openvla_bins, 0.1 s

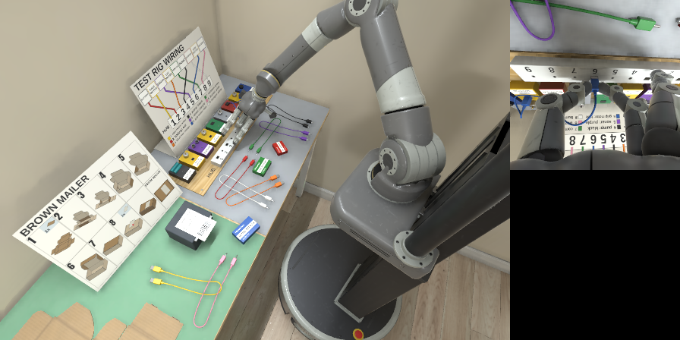R -62 -207 1266, -43 42 80, -41 70 -58, 8, tips 0 -17 175, 30 102 174, 0 15 177, -30 95 176. Base. Camera 1777, 0 -58 -82

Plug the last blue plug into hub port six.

128 130 131 128 128 128 0 128 128 128 128 128 128 128 128 128 128 128 128 128 128 128
